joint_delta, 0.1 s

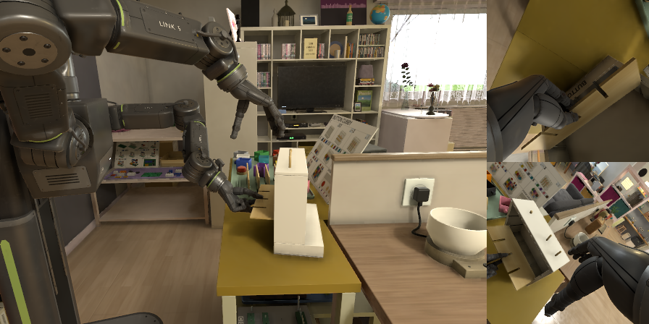R joints -13 128 28 112 104 -56 43, 493 -284 1089, 0 0 -100, 100 0 0, 81, tips 13 -10 103, 18 89 104, 3 90 105, -11 90 102, -24 88 86. L joints 93 -1 -114 96 30 -60 -80, 541 -161 872, 90 -44 1, 0 2 100, 0, tips 13 -31 105, 20 -43 106, 5 -44 105, -9 -36 47, -18 -35 42. Torso joints 624. Base. Camera 304 -877 1200, 25 93 -27, 96 -26 -2

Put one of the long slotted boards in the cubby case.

L500499500495501503498500t502486495i498505498m499506498r500500500l501500500 B500500500
